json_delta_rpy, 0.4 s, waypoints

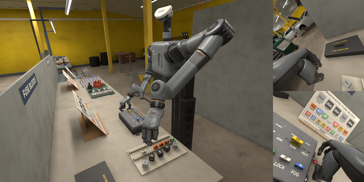R 404 -108 39, 4 2 -100, 99 9 5, 17, tips 17 23 107, 26 69 109, 6 44 75, -13 40 67. L 414 547 222, 1 0 -100, -64 -77 0, 20, tips 16 -28 124, 25 -65 125, 6 -65 125, -13 -41 67. Base. Camera 587 1027 626, -24 -91 -33, -96 28 -6

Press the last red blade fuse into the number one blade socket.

{"right": {"position": {"x": 14.2, "y": -6.4, "z": -17.6}, "grip": 0.18, "thumb": {"thumb_x": -0.1, "thumb_y": -0.3, "thumb_z": -0.2}, "index": {"index_x": 0.2, "index_y": 0.6, "index_z": -0.2}, "middle": {"middle_x": 0.0, "middle_y": 0.0, "middle_z": 0.4}, "ring": {"ring_x": 0.0, "ring_y": 0.0, "ring_z": 0.3}}, "left": {"position": {"x": 0.1, "y": 0.2, "z": -0.1}, "thumb": {"thumb_x": 0.1, "thumb_y": -0.1, "thumb_z": 0.0}, "index": {"index_x": 0.3, "index_y": -0.8, "index_z": 0.7}, "middle": {"middle_x": 0.0, "middle_y": -0.4, "middle_z": 0.6}, "ring": {"ring_x": -0.1, "ring_y": -0.1, "ring_z": 0.2}}}
